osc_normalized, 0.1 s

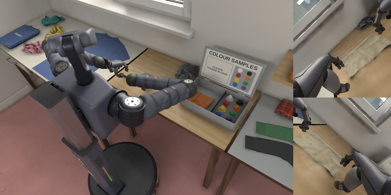R 428 13 59, 17 1 -98, 98 9 17, 54, tips 15 12 124, 24 81 125, 6 81 125, -10 40 66, -21 39 59. L 436 235 58, 17 -3 -99, -97 17 -17, 54, tips 15 -13 124, 24 -81 125, 6 -81 125, -10 -40 66, -21 -39 60. Base. Camera -259 -649 1006, 47 47 -75, 61 -79 -11

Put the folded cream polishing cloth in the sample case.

[-0.001, 0.000, 0.006, 0.001, 0.007, 0.007, -0.12, 0.000, 0.000, 0.000, 0.000, 0.000, 0.000, 0.000, 0.000, 0.000, 0.000, 0.000, 0.000, 0.000, 0.000, 0.000, -0.003, 0.004, 0.006, 0.001, 0.007, -0.007, -0.12, 0.000, 0.000, 0.000, 0.000, 0.000, 0.000, 0.000, 0.000, 0.000, 0.000, 0.000, 0.000, 0.000, 0.000, 0.000, 0.000, 0.000, 0.000]
